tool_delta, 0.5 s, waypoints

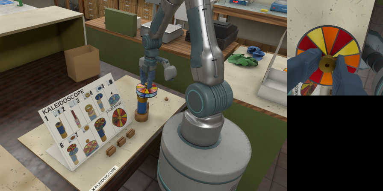R 59 626 1006, 0 100 0, 73 0 -68, 25. Camera 849, 3 57 82, 100 -5 0

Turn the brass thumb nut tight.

R489492500500500639496
